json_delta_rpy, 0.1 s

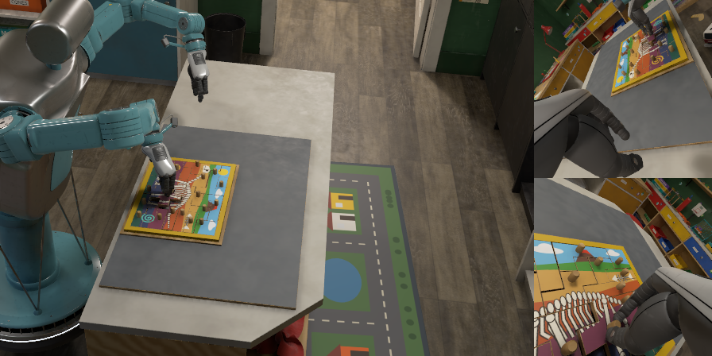R 486 -105 51, 0 0 -100, 55 -84 0, 2, tips 15 33 124, 16 57 125, 7 44 69. L 500 309 114, 0 -1 -100, -51 86 -1, 13, tips 15 -27 125, 15 -66 126, 6 -43 74. Base. Camera 842 -1584 1271, -4 79 -61, 99 10 6

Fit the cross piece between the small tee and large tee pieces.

{"right": {"grip": 0.01}}
